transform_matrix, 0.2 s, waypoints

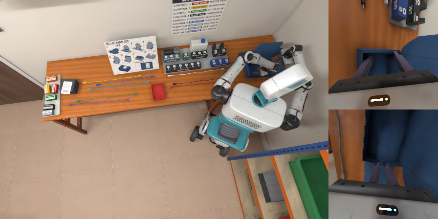R 662 -142 874, 10 6 -99, 82 56 12, 21. L 553 42 861, 35 46 -82, 58 58 58, 78. Base. Camera -551 351 2217, 28 14 -95, 44 -90 0
right matrix: -0.559 0.823 0.098 0.662 0.829 0.556 0.062 -0.142 -0.003 0.115 -0.993 0.874; gripper: 0.021
left matrix: -0.737 0.576 0.355 0.553 0.674 0.580 0.458 0.042 0.058 0.576 -0.815 0.861; gripper: 0.078
base: 0.000 0.000 0.000

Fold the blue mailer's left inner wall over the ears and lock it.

right matrix: -0.558 0.825 0.089 0.662 0.830 0.555 0.058 -0.142 -0.001 0.107 -0.994 0.862; gripper: 0.022
left matrix: -0.693 0.618 0.371 0.548 0.716 0.532 0.452 0.047 0.082 0.579 -0.811 0.844; gripper: 0.080
